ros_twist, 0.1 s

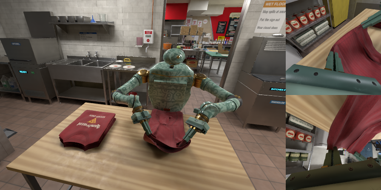R 669 -93 976, 61 58 -54, -78 55 -29, 3. L 670 104 973, 62 -55 -56, -77 -56 -30, 3. Base. Camera 1213 -24 1467, -88 -17 -43, -20 98 2

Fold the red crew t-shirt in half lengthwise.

right_twist: {linear: {x: 0.001, y: -0.003, z: -0.004}, angular: {x: 0.00, y: 0.00, z: 0.00}}
right_gripper: {position: 0.000}
left_twist: {linear: {x: 0.000, y: 0.000, z: 0.000}, angular: {x: 0.00, y: 0.00, z: 0.00}}
left_gripper: {position: 0.001}
cmd_vel: {linear: {x: -0.039, y: 0.000}, angular: {z: 0.00}}
